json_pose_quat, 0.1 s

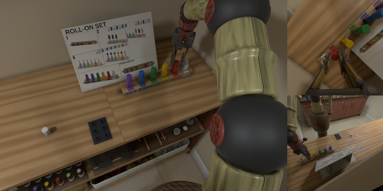R 738 206 101, 0 0 -100, -1 100 0, 23. Base. Camera 11 172 796, 55 14 -82, 33 -94 6
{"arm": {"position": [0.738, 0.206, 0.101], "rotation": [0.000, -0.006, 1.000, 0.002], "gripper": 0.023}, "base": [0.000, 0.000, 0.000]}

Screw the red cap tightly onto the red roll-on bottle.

{"arm": {"rotation": [0.000, 0.240, 0.971, 0.001], "gripper": 0.014}}
